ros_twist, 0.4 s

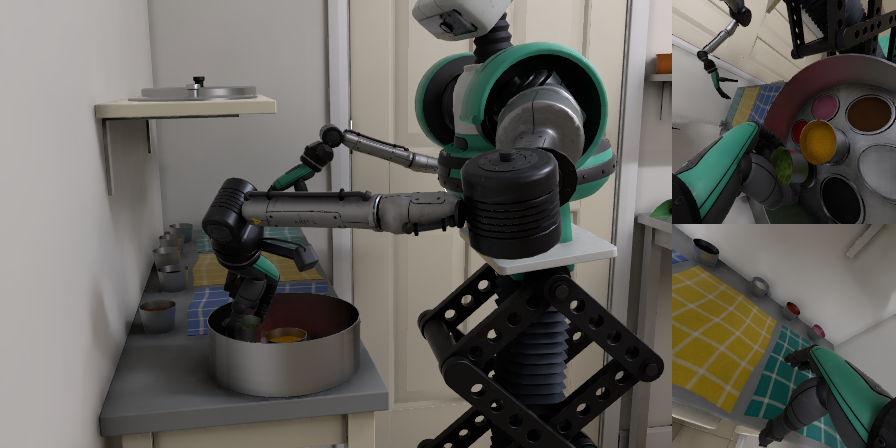R 405 -438 882, 0 0 -100, 100 0 0, 96, tips 15 -12 123, 21 106 124, 4 106 125, -13 107 122, -28 104 102. L 460 230 865, 28 -12 -95, 41 91 1, 32, tips 15 -14 124, 15 -77 126, 6 -45 62, -10 -43 56, -22 -42 51. Base. Camera 378 1169 1211, -5 -98 -21, -100 6 -2

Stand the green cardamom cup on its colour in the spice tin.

right_twist: {linear: {x: 0.000, y: 0.000, z: 0.000}, angular: {x: 0.00, y: 0.00, z: 0.00}}
right_gripper: {position: 0.096}
right_thumb: {thumb_x: 0.000, thumb_y: 0.000, thumb_z: 0.000}
right_index: {index_x: 0.000, index_y: 0.000, index_z: 0.000}
right_middle: {middle_x: 0.000, middle_y: 0.000, middle_z: 0.000}
right_ring: {ring_x: 0.000, ring_y: 0.000, ring_z: 0.000}
right_little: {little_x: 0.000, little_y: 0.000, little_z: 0.000}
left_twist: {linear: {x: -0.001, y: 0.008, z: -0.018}, angular: {x: 0.00, y: 0.00, z: 0.00}}
left_gripper: {position: 0.017}
left_thumb: {thumb_x: 0.000, thumb_y: 0.000, thumb_z: 0.000}
left_index: {index_x: 0.000, index_y: 0.000, index_z: 0.000}
left_middle: {middle_x: 0.000, middle_y: 0.000, middle_z: 0.000}
left_ring: {ring_x: 0.000, ring_y: 0.000, ring_z: 0.000}
left_little: {little_x: 0.000, little_y: 0.000, little_z: 0.000}
cmd_vel: {linear: {x: 0.000, y: 0.000}, angular: {z: 0.000}}
